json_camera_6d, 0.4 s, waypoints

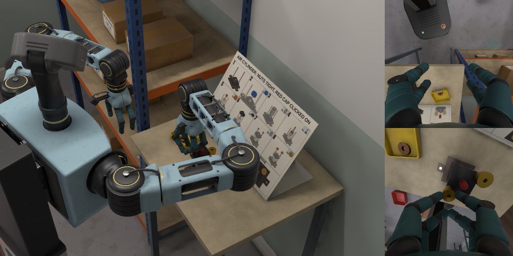R -11 63 1560, -6 76 65, 76 46 -47, 18, tips 18 -17 131, 19 17 131, -19 4 126, -19 -7 127. L -229 -27 1607, -1 72 69, -49 -61 63, 72, tips 19 44 131, 19 -44 131, -19 -44 131, -19 44 131. Base. Camera 1255, 1 -72 -69
{"right": {"position": [-0.011, 0.063, 1.560], "rotation": [0.652, -0.460, 0.603, 0.756, 0.457, -0.469], "gripper": 0.018, "thumb": [0.018, -0.017, 0.131], "index": [0.019, 0.017, 0.131], "middle": [-0.019, 0.004, 0.126], "ring": [-0.019, -0.007, 0.127]}, "left": {"position": [-0.229, -0.027, 1.607], "rotation": [-0.871, 0.334, -0.360, -0.491, -0.606, 0.626], "gripper": 0.072, "thumb": [0.019, 0.044, 0.131], "index": [0.019, -0.044, 0.131], "middle": [-0.019, -0.044, 0.131], "ring": [-0.019, 0.044, 0.131]}, "base": [0.000, 0.000, 0.000]}

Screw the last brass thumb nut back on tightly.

{"right": {"position": [-0.012, 0.060, 1.556], "rotation": [0.644, -0.463, 0.609, 0.762, 0.451, -0.464], "gripper": 0.003, "thumb": [0.019, -0.006, 0.127], "index": [0.018, -0.001, 0.124], "middle": [-0.019, -0.003, 0.123], "ring": [-0.019, 0.000, 0.124]}, "left": {"position": [-0.229, -0.027, 1.607], "rotation": [-0.871, 0.334, -0.360, -0.491, -0.607, 0.625], "gripper": 0.072, "thumb": [0.019, 0.044, 0.131], "index": [0.019, -0.045, 0.131], "middle": [-0.019, -0.044, 0.131], "ring": [-0.019, 0.045, 0.131]}, "base": [0.000, 0.000, 0.000]}
